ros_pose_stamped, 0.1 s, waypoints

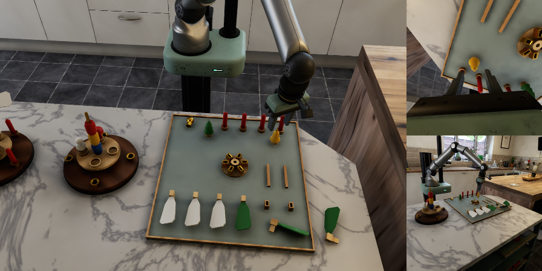R 511 320 952, -12 -7 -99, 50 -87 0, 45. Base. Camera 1302 162 1699, -69 -6 -72, -9 100 0
pose: {position: {x: 0.5114, y: 0.3199, z: 0.9519}, orientation: {x: 0.964, y: 0.258, z: -0.067, w: 0.020}}
gripper: {position: 0.0450}
base: {forward: 0.0000, left: 0.0000, turn_left: 0.000}

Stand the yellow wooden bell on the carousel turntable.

pose: {position: {x: 0.5114, y: 0.3199, z: 0.9219}, orientation: {x: 0.964, y: 0.257, z: -0.066, w: 0.017}}
base: {forward: 0.0002, left: 0.0005, turn_left: 0.000}
